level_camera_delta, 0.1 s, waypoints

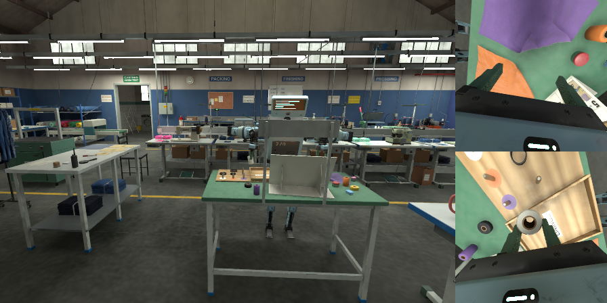R 207 446 1853, -9 100 3, 35 0 94, 42. L 782 449 1831, 0 100 0, 17 0 -99, 110. Base. Camera 627, 0 21 98, 100 -1 0

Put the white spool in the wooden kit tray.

R422499483503501509496 L500499500501499500500 B500500500
